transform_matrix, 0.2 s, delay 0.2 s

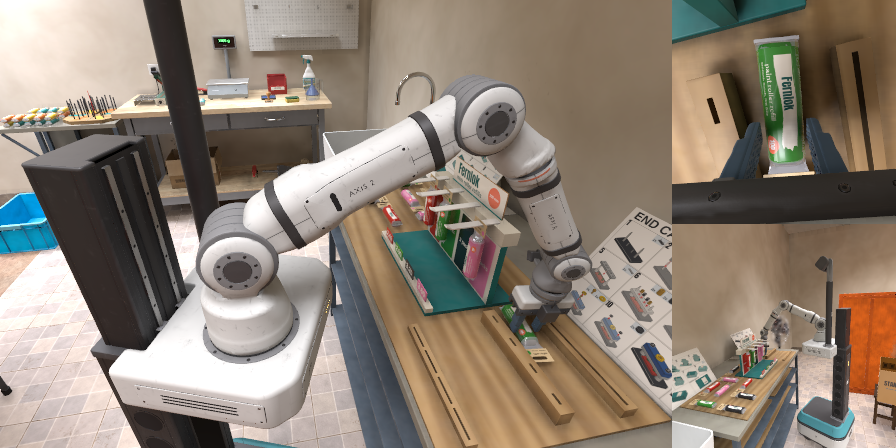R 611 248 856, -4 17 -98, 98 21 0, 41. Base. Camera 289 -429 1491, -15 85 -51, 98 18 -1
matrix: -0.210 0.977 -0.041 0.611 0.962 0.214 0.169 0.248 0.174 -0.003 -0.985 0.856; gripper: 0.041
base: 0.000 0.000 0.000

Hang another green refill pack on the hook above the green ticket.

matrix: -0.211 0.977 -0.039 0.611 0.962 0.214 0.171 0.251 0.175 -0.001 -0.985 0.835
